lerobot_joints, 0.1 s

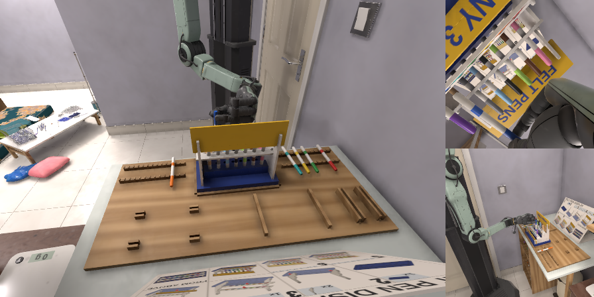R joints -105 -5 89 -105 -64 10, 211 471 208, 98 8 17, -10 99 7, 0, tips 19 44 149, 21 69 151, 8 54 78, -14 51 69. Torso joints 788. Base. Camera 453 913 489, -39 -68 -62, -86 51 -1
{"j1.pos": -104.6, "j2.pos": -4.7, "j3.pos": 88.5, "j4.pos": -104.6, "j5.pos": -64.1, "j6.pos": 9.7, "grip.pos": 0, "thumb_x.pos": 19.0, "thumb_y.pos": 44.4, "thumb_z.pos": 148.7, "index_x.pos": 21.5, "index_y.pos": 68.8, "index_z.pos": 150.7, "middle_x.pos": 8.4, "middle_y.pos": 53.5, "middle_z.pos": 77.9, "ring_x.pos": -14.1, "ring_y.pos": 51.2, "ring_z.pos": 69.1, "t1.pos": 788.0, "forward.pos": 0.0, "left.pos": 0.0, "turn_left.pos": 0.0}

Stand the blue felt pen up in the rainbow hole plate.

{"j1.pos": -104.6, "j2.pos": -4.8, "j3.pos": 88.6, "j4.pos": -104.5, "j5.pos": -64.1, "j6.pos": 9.7, "grip.pos": 0, "thumb_x.pos": 21.0, "thumb_y.pos": 52.5, "thumb_z.pos": 146.8, "index_x.pos": 22.6, "index_y.pos": 60.8, "index_z.pos": 148.3, "middle_x.pos": 8.4, "middle_y.pos": 53.5, "middle_z.pos": 77.7, "ring_x.pos": -14.1, "ring_y.pos": 51.2, "ring_z.pos": 69.1, "t1.pos": 788.0, "forward.pos": 0.0, "left.pos": -0.1, "turn_left.pos": 0.0}
